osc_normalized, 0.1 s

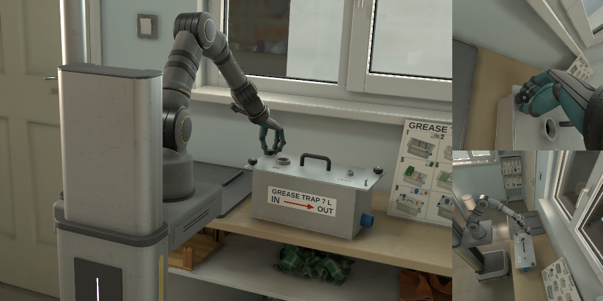R 556 -81 167, 0 0 -100, 76 -64 0, 17, tips 9 22 104, 21 52 106, 3 51 105. Base. Camera -1167 -706 692, 88 39 -28, 42 -91 3

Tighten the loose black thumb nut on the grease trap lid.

[0.000, 0.000, 0.000, 0.001, 0.000, -0.112, 0.97, 0.007, 0.020, -0.019, 0.000, -0.013, -0.010, 0.000, -0.010, -0.007, 0.000, 0.000, 0.000]
